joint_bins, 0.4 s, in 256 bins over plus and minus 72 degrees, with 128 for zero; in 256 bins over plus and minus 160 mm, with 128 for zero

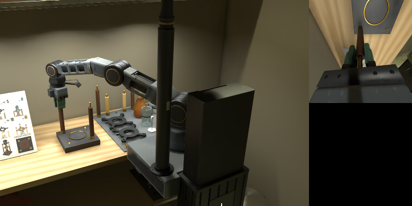R joints -35 63 38 0 78 116, 579 361 191, 0 0 -100, -99 -14 0, 21. Torso joints 588. Base. Camera -929 735 880, 78 -47 -41, -51 -86 2

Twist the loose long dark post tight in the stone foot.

128 128 128 128 128 205 98 128 128 128 128
